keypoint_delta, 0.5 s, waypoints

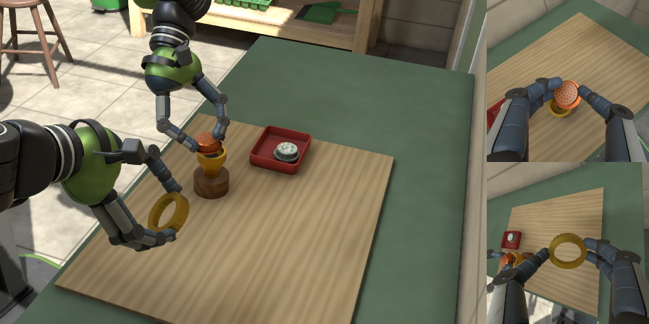R -79 459 528, 65 74 18, -14 35 -93, 49, tips 0 -35 145, 12 30 146, -12 32 147. L -42 494 747, 46 71 -53, -86 20 -48, 27, tips 0 23 145, 12 -16 144, -12 -26 147. Camera 622, 2 59 81, 100 -4 0

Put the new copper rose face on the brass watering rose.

R500500500498505487502495514t500514498i500487497m500485496 L508516519512497508487502494t500492498i500500500m500513497
